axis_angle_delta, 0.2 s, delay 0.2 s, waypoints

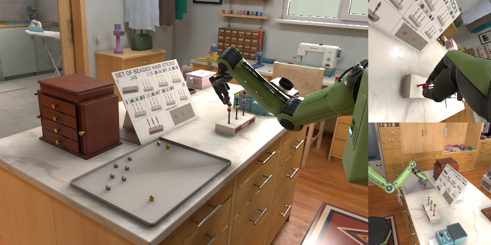R 492 -532 175, -29 -30 -91, 68 -73 2, 3, tips 15 33 124, 16 58 126, 6 45 65, -10 42 58. Base. Camera 279 697 551, 27 -89 -36, -95 -31 4

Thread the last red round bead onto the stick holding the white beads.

position: -0.6 -4.4 1.9; rotation: 0.11 -0.27 -0.96 9.6; gripper: 0.0; thumb: 0.1 0.7 -0.2; index: 0.1 -0.7 -0.2; middle: 0.0 0.0 0.0; ring: 0.0 0.0 0.0
base: 0.0 0.0 0.0
